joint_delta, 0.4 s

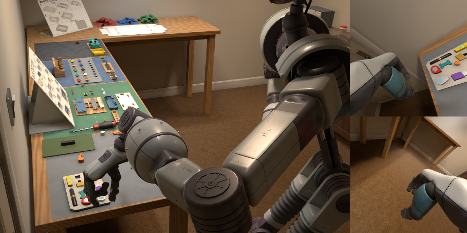R joints 11 63 -86 110 -23 -82 160, 74 -415 515, 0 -1 -100, 50 -86 1, 60, tips 21 18 153, 30 98 155, 6 98 154. L joints 86 57 -82 120 37 -98 97, 639 286 932, -6 9 -99, -80 -60 -1, 16, tips 22 -33 153, 23 -83 155, 8 -54 93. Torso joints 501. Base. Camera 362 1173 1676, 7 -89 -45, -100 -9 2

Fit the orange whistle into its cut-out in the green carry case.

R500500500500500500500501t501500500i500500500m500500500 L522388492427487546438500t500500500i500500500m500500500 B500500500
